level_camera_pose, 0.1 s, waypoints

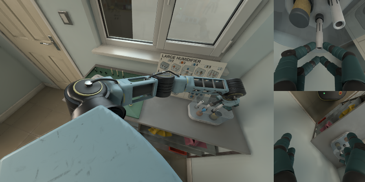R 421 269 -13, 0 100 0, -59 0 81, 112, tips 19 -66 131, 19 66 131, -19 66 131, -19 -66 131. L 533 480 281, 57 81 14, -25 0 97, 10, tips 19 13 130, 19 -13 130, -19 -4 131, -19 7 131. Base. Head 54 52. Camera 616, 0 79 61, 100 0 0
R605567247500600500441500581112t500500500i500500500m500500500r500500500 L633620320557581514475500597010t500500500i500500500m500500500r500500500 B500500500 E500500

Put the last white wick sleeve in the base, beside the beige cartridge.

L633623320557581515475500597000t500494497i500512495m500513493r500487494 E499500
